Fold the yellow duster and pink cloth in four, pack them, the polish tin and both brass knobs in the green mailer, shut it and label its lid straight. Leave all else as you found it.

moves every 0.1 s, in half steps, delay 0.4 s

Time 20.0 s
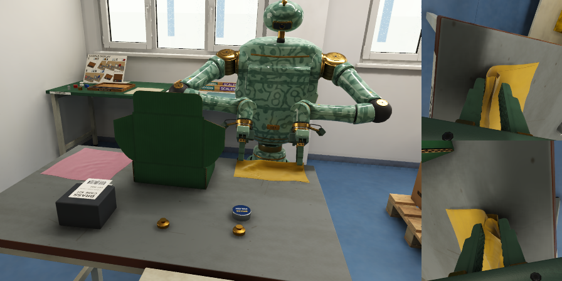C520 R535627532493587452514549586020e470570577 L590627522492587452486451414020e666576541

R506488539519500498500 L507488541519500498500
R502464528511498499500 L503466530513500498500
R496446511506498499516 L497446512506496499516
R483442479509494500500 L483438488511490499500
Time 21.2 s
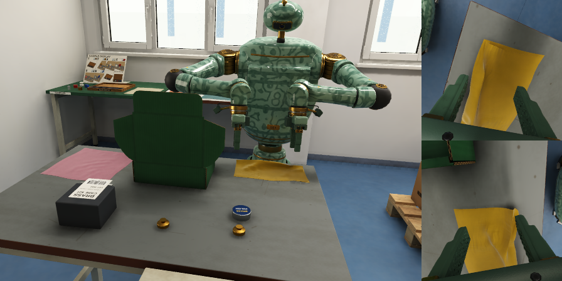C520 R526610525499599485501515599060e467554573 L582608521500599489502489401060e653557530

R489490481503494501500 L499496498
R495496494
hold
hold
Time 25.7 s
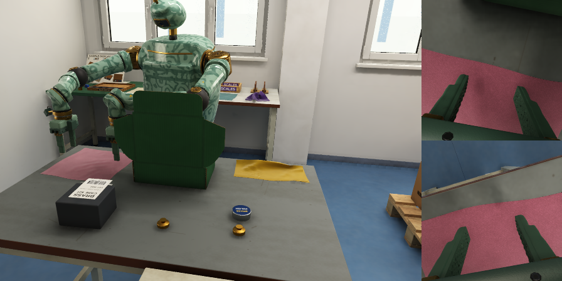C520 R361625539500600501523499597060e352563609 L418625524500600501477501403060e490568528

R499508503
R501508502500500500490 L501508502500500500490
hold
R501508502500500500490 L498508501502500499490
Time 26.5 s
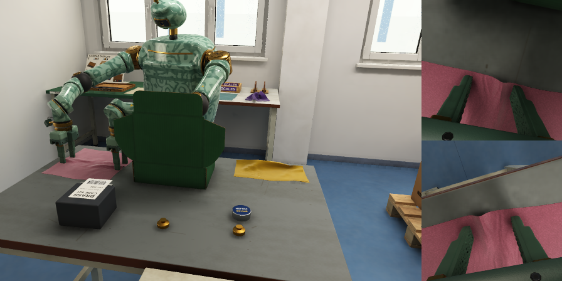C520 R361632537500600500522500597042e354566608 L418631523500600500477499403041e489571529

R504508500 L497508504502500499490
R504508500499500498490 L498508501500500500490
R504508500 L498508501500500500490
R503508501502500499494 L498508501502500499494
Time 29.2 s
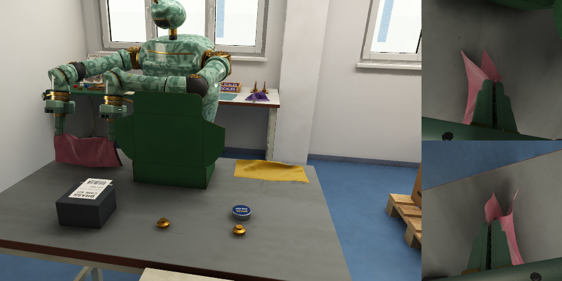C520 R360598527494596472522528593002e347552612 L413597513493596472478471407002e489550524

R514546562492500502500 L514546562490500503500
R516548565492500502500 L516546565492500502500
R516548565492500502500 L519546566492500502500
R514550562492500502500 L515548564492500502500
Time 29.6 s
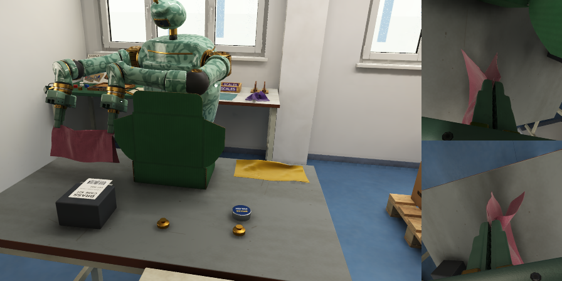C520 R361597530491591460521541589002e341555622 L414596517491592461479460411002e490551523

R514552560492498502500 L514550562494500501500
R512552556 L515552557496500500500
R513552554498500501500 L513552554
R513550549 L512552548
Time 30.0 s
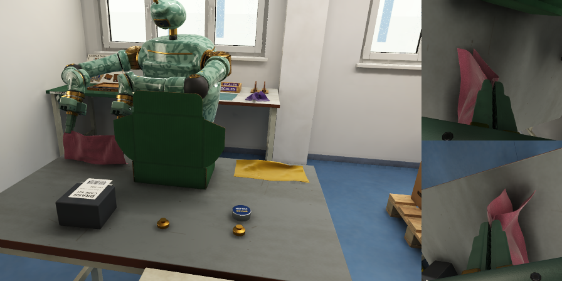C520 R364607544489588455521547586002e337561635 L418606531489588454480453414002e488555525

R510548544 L512548543
R509542536 L509540536e492534515
R506532526498500501518 L507532528498500501518
R505518515 L504520518
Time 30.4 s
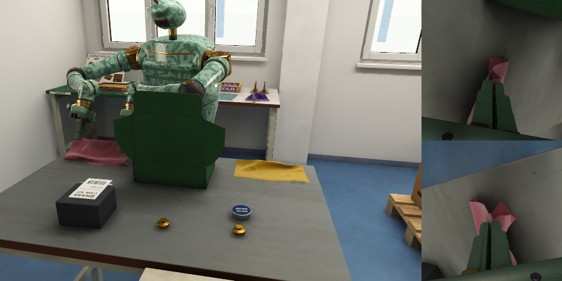C520 R367620557489587452520550584002e336567645 L420619544489587452480450415002e484562528

R502510508500500500500 L503508510
R502504508505500497500 L503502505505500497500
R503502512510500497500 L503502512512502497500
R506504522519500498500 L506504522519500498500
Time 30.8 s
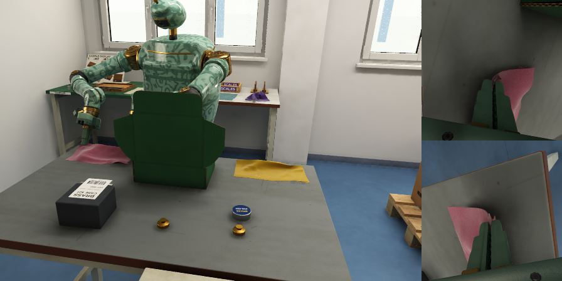C520 R369627563489586451520550584020e336569650 L422626550489586451480450416020e482567530

R507504532526500494500 L509504531524500495500
R508496539524500495500 L510498539523500493500
R508486540516500497500 L510486539516500497500
R508464530508502498500 L510462529508498498500
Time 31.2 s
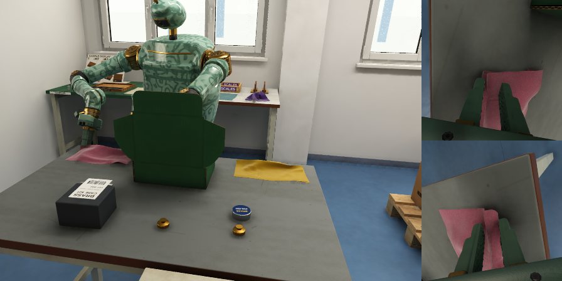C520 R369628565490589456520545587020e336569649 L422627552490589456479455413020e483568530

R504448518504506498517 L511442513504494500518
R503452510503516496500 L517438494504486500500
R501464506502524495532 L529444482505476502532
R500478504502530495500 L536452474508468503500
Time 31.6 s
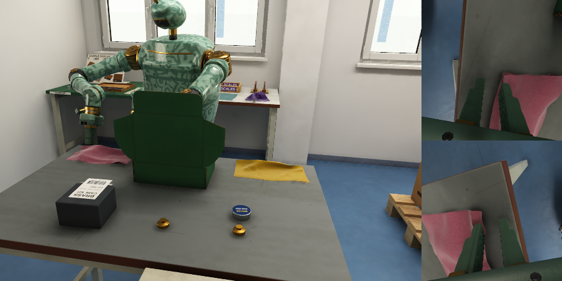C520 R371626573493595469522532592020e334565650 L425625560493595469478469408020e483565529

R499488507502536495500 L539458470508464503500e545464478
R499492507504538494500 L541460469508464503500
R499492507504536494500 L541462471508464503500
R499492507504536494500 L541464469508462503500
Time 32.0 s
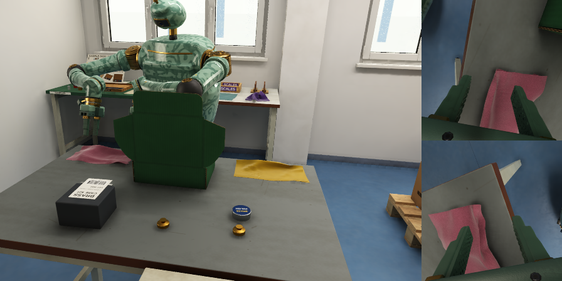C520 R371617575492596472535530589058e333561649 L429613558495596472491472404058e487554525

R500490509504538494503 L541470469510462502503
R500492509504538494500 L542482468510464502500
R501492506501536493500 L543492470508464503500
R499492507501536493500 L541496471508464503500
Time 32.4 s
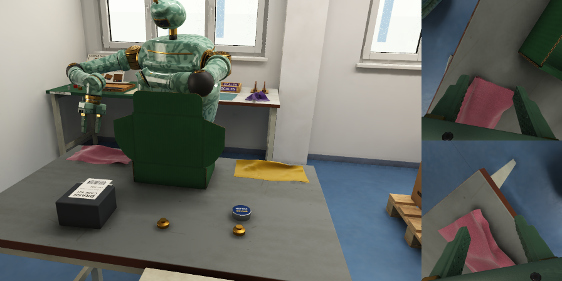C520 R371615577489597477559525576058e333559647 L438604551499597478518478404058e498546521

R500492509504538494500 L541498471508464503500e560504500
R500490509504538494500 L541500471509462505500
R501490506504536494500 L542500468509462505500
R499492507502536495500 L541502469508464503500
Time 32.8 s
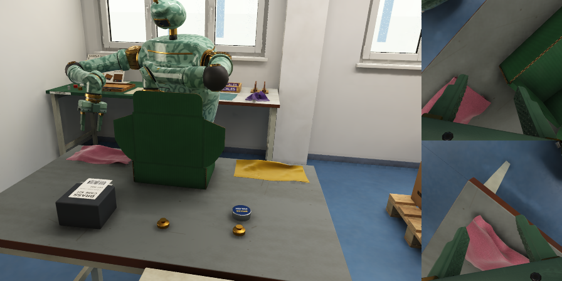C520 R371613578488598481579520557061e333557646 L447601544502599485544486412061e512543519

R500492509502538495500 L541506471508464503500
R500492509504538494500 L540516472508464503500
R501490506503536492500 L538522473508468503500
R502492508503536492500 L530522479505474502500
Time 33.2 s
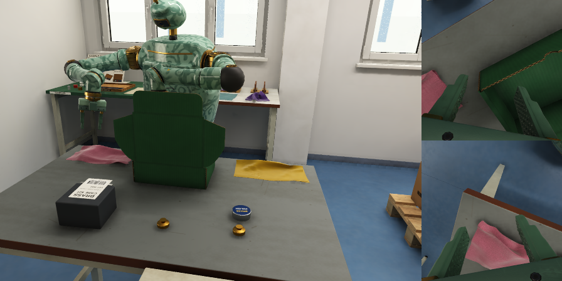C520 R371612580489599488594515530061e333555644 L457601537502600493570494429061e525544521

R502492508504536494500 L522514485503482501500
R500492509504536494500 L510508493503492501500
R501490506502538495500 L504502498
R502490508502538495500 L501498502500500500500
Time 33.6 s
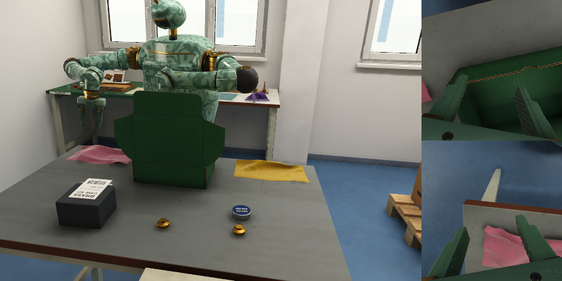C520 R371610581491599492599509506061e332552644 L464605531501600499584499446061e536546523

R502492508503536492500
R501492506503536492500
R502492508504536494500 L500500500
R501492506502530495500
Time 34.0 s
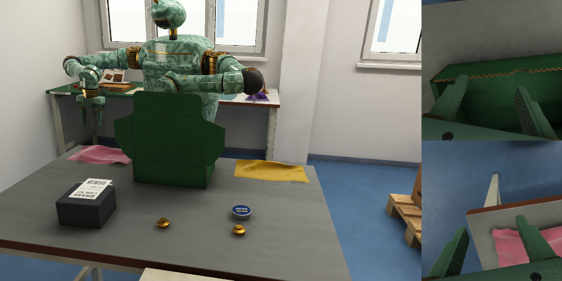C520 R371608583494600496597505478061e332550644 L466606530500600500587500451061e538547524

R500494504500524496500
R502496504501514497500
R501498502502506499500
hold
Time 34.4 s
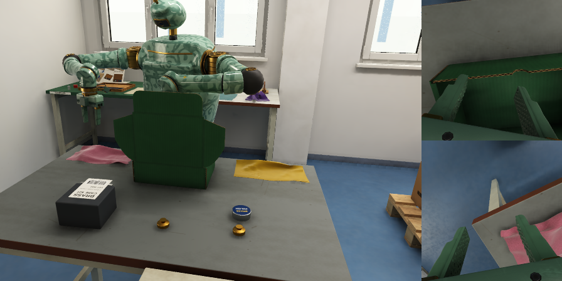C520 R371607584498600500588501453061e332548645 L466606530500600500587500451061e538547524

hold
hold
hold
B500501501
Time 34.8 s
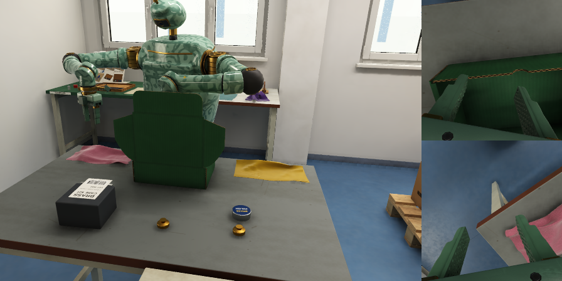C520 R371606585500600500583500445061e331547645 L466606530500600500587500451061e538547524

B501505509
B502513525
B504523542
B505531555
B505535563
B505536566
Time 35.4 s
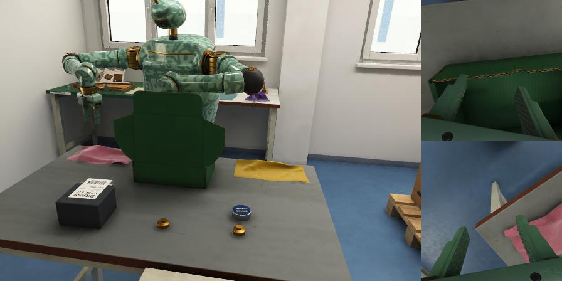C520 R373606582500600500585500447061e334547639 L469606529500600500588500452061e544547524

B504534563
B504530555
B504524542
B503515527
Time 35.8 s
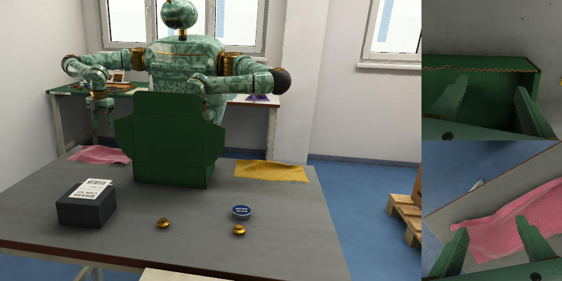C520 R397606558500600500592500462061e349547606 L500606522500600500595500468061e577547531

hold
hold
hold
hold
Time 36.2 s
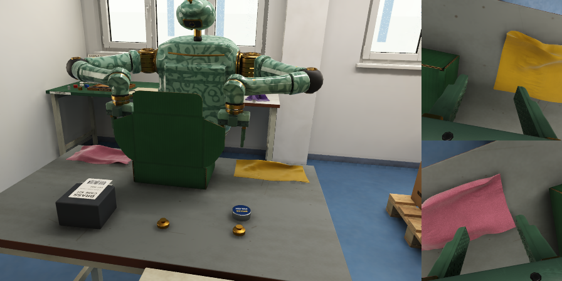C520 R421606540500600501597500476061e364547583 L529606520500600500598500482061e599547539

hold
hold
hold
R498510501500500500497 L501510502500500500497
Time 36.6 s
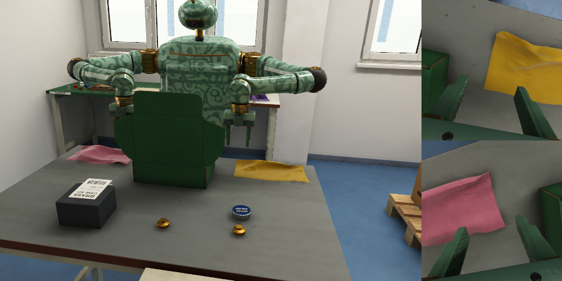C520 R422606540500600500597500477061e364547583 L530606521500600500599500483061e599547539

R498526501501498502491 L504526500499498498491
R496548502500496504500 L506548499498496496500
R494566501500494504500 L507566497500496496500
R494574501499494503500 L509574496500496496500
